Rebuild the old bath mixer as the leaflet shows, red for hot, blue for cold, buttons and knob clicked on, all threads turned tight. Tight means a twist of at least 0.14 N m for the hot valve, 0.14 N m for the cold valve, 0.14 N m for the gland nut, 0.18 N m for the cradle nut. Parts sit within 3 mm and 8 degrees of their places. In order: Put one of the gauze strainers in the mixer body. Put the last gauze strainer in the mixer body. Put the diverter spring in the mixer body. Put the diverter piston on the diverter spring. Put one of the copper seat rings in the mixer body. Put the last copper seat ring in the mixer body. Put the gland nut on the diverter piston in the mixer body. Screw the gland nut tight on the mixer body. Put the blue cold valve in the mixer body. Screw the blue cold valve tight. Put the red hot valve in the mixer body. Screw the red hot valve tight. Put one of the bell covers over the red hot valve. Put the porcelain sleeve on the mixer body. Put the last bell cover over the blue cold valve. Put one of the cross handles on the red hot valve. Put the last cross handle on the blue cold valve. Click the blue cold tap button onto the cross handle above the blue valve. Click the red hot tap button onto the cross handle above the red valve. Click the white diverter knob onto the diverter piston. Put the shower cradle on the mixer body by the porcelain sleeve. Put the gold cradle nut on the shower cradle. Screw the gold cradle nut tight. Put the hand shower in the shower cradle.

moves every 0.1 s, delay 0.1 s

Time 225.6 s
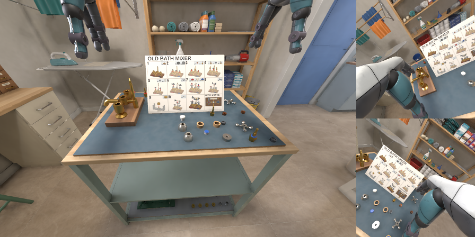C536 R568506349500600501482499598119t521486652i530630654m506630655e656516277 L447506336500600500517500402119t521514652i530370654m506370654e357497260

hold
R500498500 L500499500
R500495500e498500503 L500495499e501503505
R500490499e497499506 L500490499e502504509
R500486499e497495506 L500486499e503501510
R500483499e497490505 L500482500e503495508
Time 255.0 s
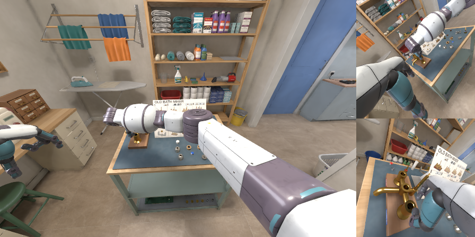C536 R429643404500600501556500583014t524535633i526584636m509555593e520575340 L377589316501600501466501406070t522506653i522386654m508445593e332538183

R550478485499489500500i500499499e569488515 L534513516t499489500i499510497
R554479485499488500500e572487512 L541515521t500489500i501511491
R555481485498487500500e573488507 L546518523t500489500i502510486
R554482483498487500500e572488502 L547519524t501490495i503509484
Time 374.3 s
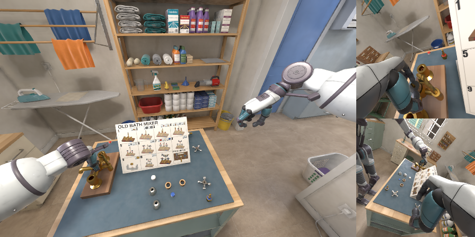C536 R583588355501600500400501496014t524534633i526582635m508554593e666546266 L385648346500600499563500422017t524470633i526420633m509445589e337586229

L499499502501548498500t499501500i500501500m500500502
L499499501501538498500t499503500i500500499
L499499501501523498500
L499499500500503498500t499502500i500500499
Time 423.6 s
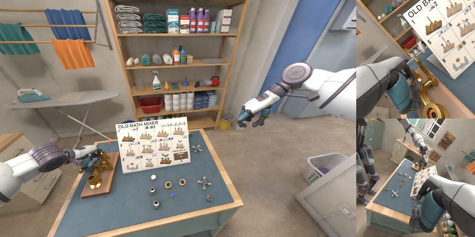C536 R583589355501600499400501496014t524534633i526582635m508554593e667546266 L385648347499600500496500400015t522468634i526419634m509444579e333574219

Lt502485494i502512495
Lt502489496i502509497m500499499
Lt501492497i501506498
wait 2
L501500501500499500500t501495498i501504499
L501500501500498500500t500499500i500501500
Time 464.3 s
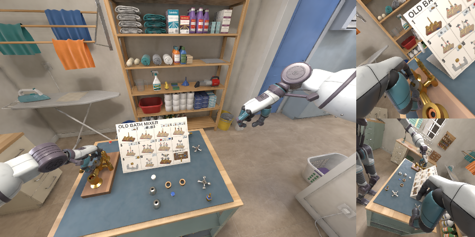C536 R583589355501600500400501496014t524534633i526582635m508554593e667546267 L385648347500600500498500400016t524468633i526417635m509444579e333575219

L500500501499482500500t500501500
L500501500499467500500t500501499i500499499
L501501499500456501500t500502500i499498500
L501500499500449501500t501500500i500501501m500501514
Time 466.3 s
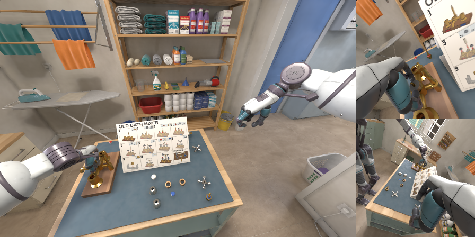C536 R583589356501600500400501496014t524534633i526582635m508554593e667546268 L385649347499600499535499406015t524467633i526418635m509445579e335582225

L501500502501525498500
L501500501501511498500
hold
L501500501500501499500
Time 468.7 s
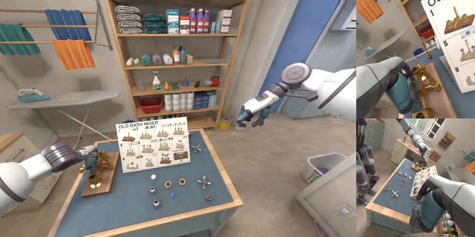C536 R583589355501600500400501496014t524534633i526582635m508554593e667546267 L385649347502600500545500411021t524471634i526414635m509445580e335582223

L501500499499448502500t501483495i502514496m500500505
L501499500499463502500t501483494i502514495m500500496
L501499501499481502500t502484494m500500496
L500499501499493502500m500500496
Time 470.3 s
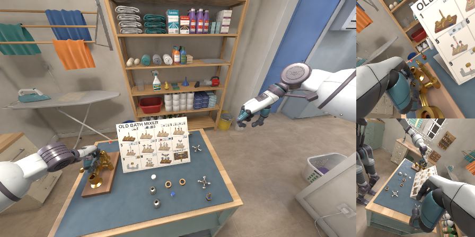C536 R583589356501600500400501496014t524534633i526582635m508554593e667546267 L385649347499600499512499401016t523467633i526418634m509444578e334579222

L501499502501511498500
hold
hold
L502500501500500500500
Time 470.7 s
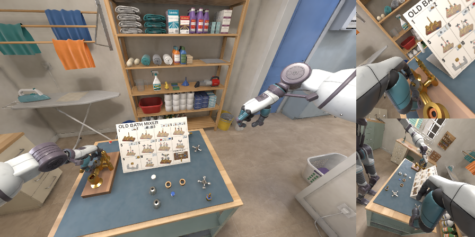C536 R583589355501600500400501496014t524534633i526582635m508554593e667546267 L385649348500600500497500400016t524467633i526418635m509444578e333575220

hold
L500500500
hold
hold
hold
L500500500
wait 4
L501500501500499500500t501492497i501507497
L502500501500498500500t500499500i500501500
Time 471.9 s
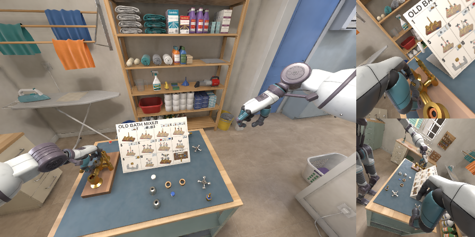C536 R583589355501600500400501496014t524534633i526582635m508554593e667546267 L385649347500600500497500400015t524467633i526418635m509444578e333575219

L502499501500498500500t500501500i500499500
L501500501500495500500
L501500500499482500500t501501499i500500499
L501500499499467500500t501501500i500499500
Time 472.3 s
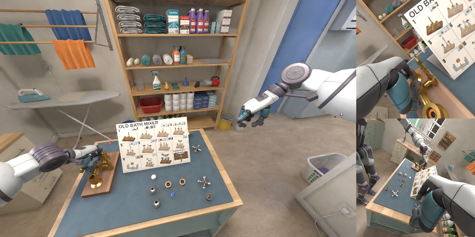C536 R583589355501600500400501496014t524534633i526582635m508554593e667546267 L385648348500600500499500400018t523468634i526416635m509444578e333576220

L501500499500455501500t501505501i499496500
L501500499500449501500t501499499i500501500m500502515
L502500499500446502500t501491497i501507498m500502512e521542538
L501499500499448502500t501484495i502514496m500501506
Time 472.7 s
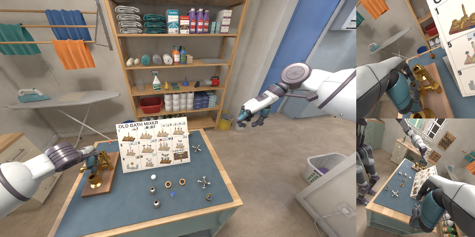C536 R583589355501600500400501496014t524534633i526582635m508554593e667546267 L385649347502600500553499415021t524471634i525414635m509445581e337586226

L501499500499463502500t502483495i502514495m500500496
L501499501499481502500m500500496
L500499501499493502500m500500496
Lm500500496
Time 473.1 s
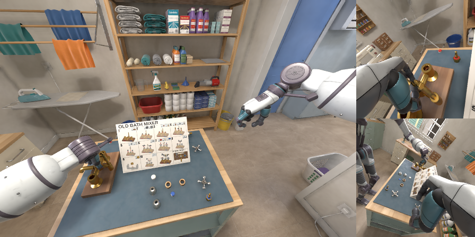C536 R583589355501600500400501496014t524534633i526582635m508554593e666546267 L386649346501600501588499453015t522467633i526418634m509446586e344598237

hold
Lt503485494m500500496
hold
L499499502500510500500
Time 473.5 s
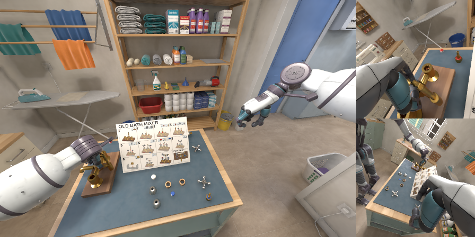C536 R583589356501600500400501496014t524534633i526582635m508554593e666546267 L386649346500600500589500455014t523467633i526418635m509446582e344598238

L499500503500530500500m500498498
L498500504500547500500e476461464
L498500504500554499500e476454462
L499500504500554498500
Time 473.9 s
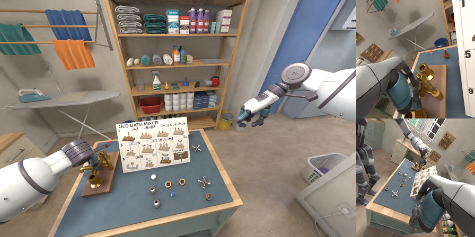C536 R583589356501600500400501496014t524534633i526582635m508554593e666546267 L385649347499600499568500426015t523467633i526418635m509444579e339591231

L500500504501550498500
L501499503501540498500
L501499503501524498500
L502499502501511498500
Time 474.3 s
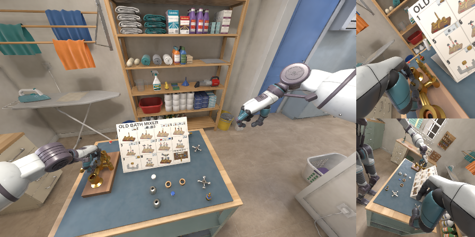C536 R583589356501600500400501496014t524534633i526582635m508554593e667546268 L385649348499600499506500400015t523467633i526418635m509444578e333577221

hold
hold
hold
L501500500
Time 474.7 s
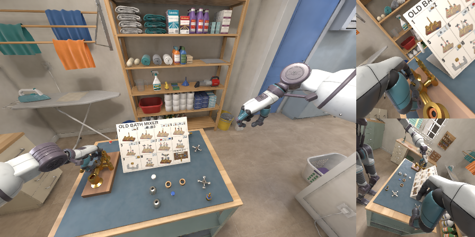C536 R583589356501600500400501496014t524534633i526582635m508554593e667546268 L385649348500600500497500400015t523467633i526418635m509444578e333576220

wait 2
L501500501
Lt502490496i501509496
L502500501t500497499i500503499
L502499502499498501500t500501500i500500501
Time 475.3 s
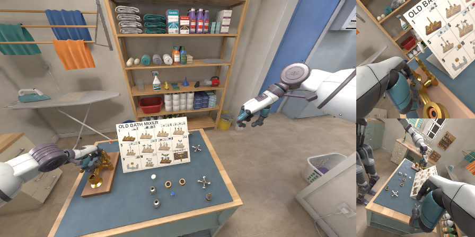C536 R583589356501600500400501496014t524534633i526582635m508554593e667546268 L385649348501600500497501400015t524467633i526418635m509444578e333575220

L502499502499497500500i500499500
L502500501500494500500t500501500
L501500500500480500500t501501499i500499499
L501500500500465501500t501503499i500497499
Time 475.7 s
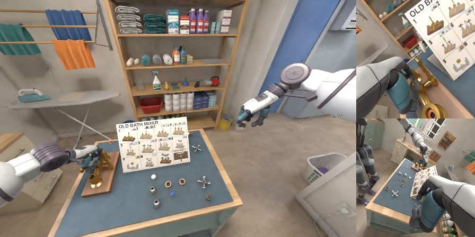C536 R583589356501600500400501496014t524534633i526582635m508554593e667546268 L385649348501600500501500400018t523469634i526416635m509444578e333576220

L501500500500454501500t501505500i499496500
L501500499500449501500t501500500i500501501m500502515
L501499499499446502500t501500500i500504501e521541539
L501500498499448502500t501500500
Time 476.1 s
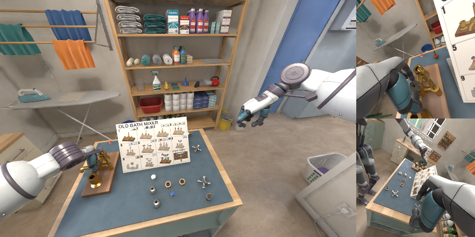C536 R583589356501600500400501496014t524534633i526582635m508554593e666546268 L385649347502600500554499416023t523472633i525413635m509445581e337587226

L501499499499464502500i500505500
L501500499499482502500t500495499i500503498m500500499
Lt501488497i502509496m500500496
L500500499t501483495i502513493
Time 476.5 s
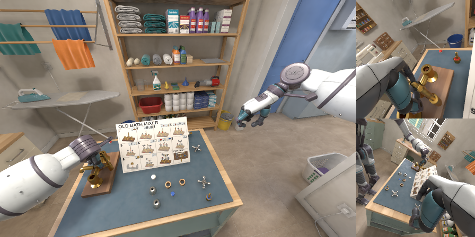C536 R583589356501600499400501496014t524534633i526582635m508554593e666546267 L386649347502600501589499454018t524471633i526418635m509446592e344598237

Lm500500496
Lt501485495i503515494m500500496
Lm500500496
L499499500500511500500m500500496
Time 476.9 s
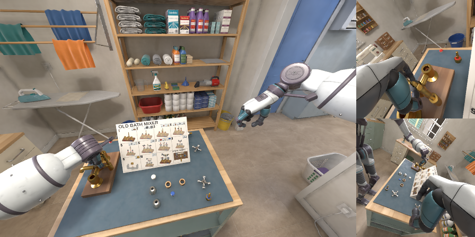C536 R583589356501600500400501496014t524534633i526582635m508554593e666546267 L386649347501600500589499454015t524468633i526418635m509446587e345599238

L498500501500532500500m500500496
L498500502500549500500
L498500502501555499500t502486495m500500496e475453460
L498500502501553498500
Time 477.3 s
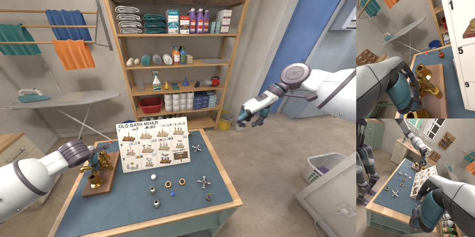C536 R583589356501600500400501496014t524534633i526582635m508554593e666546268 L386649347499600499558500419015t524467633i527418635m509446582e339591231

L499500502501548498500
L499500502501538498500m500499498
L499500502501523498500
L499500502501511498500
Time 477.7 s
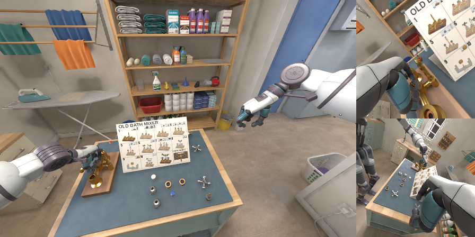C536 R583589356501600500400501496014t524534633i526582635m508554593e666546267 L386649348499600499502499400015t524468633i527418635m509445579e333578221

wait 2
L500500501
hold
Lt501488496i501512495
L500500501500499500500t501495498i501505498
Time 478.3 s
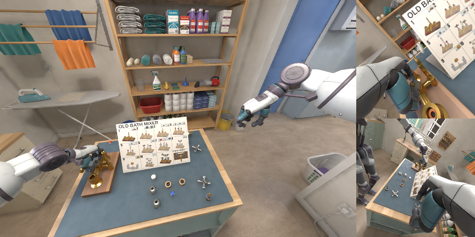C536 R583589356501600500400501496014t524534633i526582635m508554593e666546268 L386649348500600500496500400016t524468633i527418635m509445579e333576220

L499500501500498500500t500501500i501500500
L499500501500498500500i501500500
L500500501500496500500t500501500i499500500
L500500500500485500500t500501500i499499500
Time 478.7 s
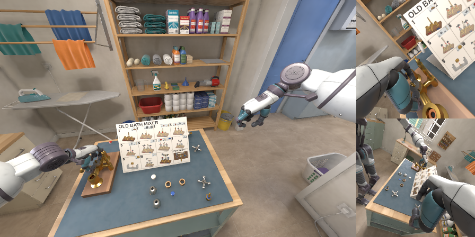C536 R583589356501600500400501496014t524534633i526582635m508554593e666546268 L385649348500600500498500400018t524469634i527417636m509445579e333576220

L500500499500470500500t500502500i499498500
L500500499500457500500t500505499i500495499
L501501499499450501500t500501500i499501500m500501507e515535528
L501500499499447502500i500505500m499501514
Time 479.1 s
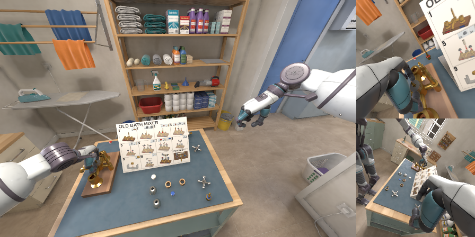C536 R583589356501600500400501496014t524534633i526582635m508554593e667546268 L385649347502600500542500409023t524473633i526413635m509445579e335582223

L502500499499446502500t500500501i500505500
L502500499499459502500t500499500i500501500
L502500499499478502500t501492498i501505498m500499500
L501499499499492502500t501486495i502511495m501500496
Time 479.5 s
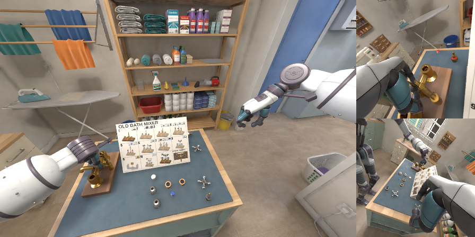C536 R583590356501600499400501496014t524534633i526582635m508554593e666546267 L385649347502600501585498448020t524472634i526417635m508446592e343597236

Lt501484495i502514494e501500506
L500500500t501490497i501509496m500500496
Lt500493498i501507497m500500496
Lt500492498i501508497m500500496
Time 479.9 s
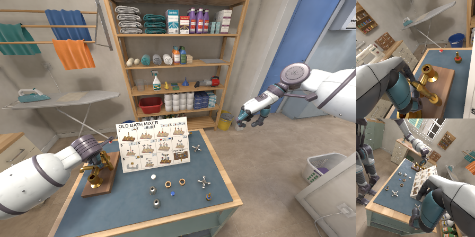C536 R583589356501600500400501496014t524534633i526582635m508554593e666546267 L386649347501600500589500454016t524468633i526419635m509446587e344598238

L499500500500506500500t500494498i501507498m500500496
L498500501500525500500m500500496
L498501501500544500500m500500496
L498501501500554499500t501492497i501509496m500500496
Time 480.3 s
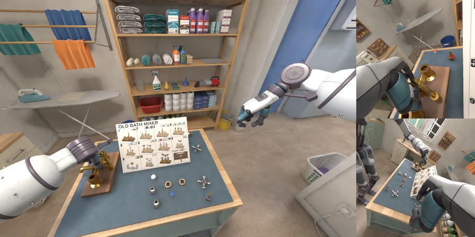C536 R583589356501600500400501496014t524534633i526582635m508554593e666546267 L386648347500600499577500436016t524468633i526418635m509445582e342596235

L498501502501555498500t501490496i502511495m500499497e479455463
L499501502501551498500t501489496i502513495
L499500502501543498500t501487495i503514494
L500500502501528498500t500485494i503516493
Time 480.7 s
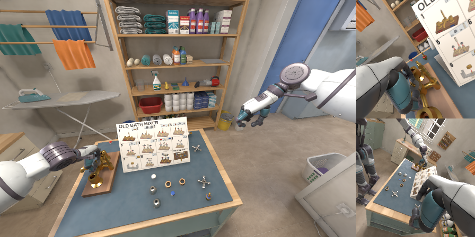C536 R583589356501600500400501496014t524534633i526582635m508554593e666546268 L386649348499600499515499401016t526468633i526418635m509445579e334580223

L500500501501514498500
hold
hold
hold
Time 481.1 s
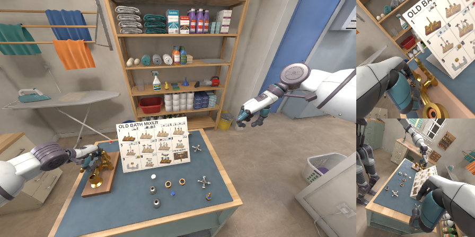C536 R583589356501600500400501496014t524534633i526582635m508554593e666546268 L385649348500600500497500400016t527468633i526418635m509445579e333576220

L500500501500499500500t499489497i502511496
L500500501500498500500t500497499i501504499
L500500501501498500500t500501500i500499500
L500501501501498500500
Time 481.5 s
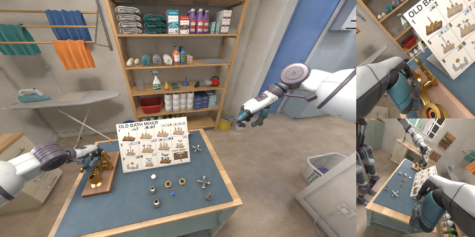C536 R583589356501600500400501496014t524534633i526582635m508554593e666546268 L385649348500600500499500400016t527468634i526418635m509445579e333576221

L500501501500497500500t500501500
L500501501500497500500t500501500i500499500
L500500501500498500500t500504500i500497499
Lt499506501i499493500m500501505
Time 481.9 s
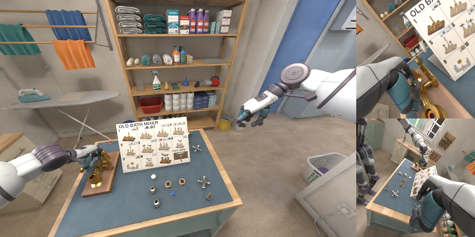C536 R583589356501600500400501496014t524534633i526582635m508554593e666546268 L385649348500600500503500400019t527470634i526416635m509445579e333577220

L500500500t498506500i499495500m500502508
Lt498501499m500502509
Lt499498499m500500508
Lm500499506
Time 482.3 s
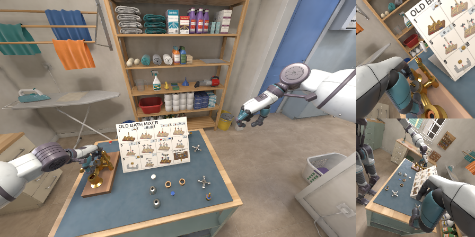C536 R583589356501600500400501496014t524534633i526582635m508554593e666546268 L385649348500600500503500400026t525475633i525411635m509447587e333577220

R499501499t500498500i500502500 L500499500t499498500m500499504
R494507495500499501500t500496500i499504500 L500490500
R489515489501497501500t500496500 L500478500500501500500m500500501
R482523482501495501500 L499464498500502500500
